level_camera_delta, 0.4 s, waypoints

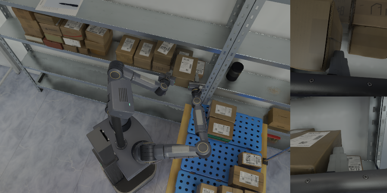R 396 1351 930, 10 -4 99, 100 -1 -10, 0. L 215 1346 947, 38 35 85, -92 5 39, 0. Base. Camera 2583, 2 87 49, 100 -2 0

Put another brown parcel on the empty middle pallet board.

R475496507502493499501 L512497498501504497501 B479485500
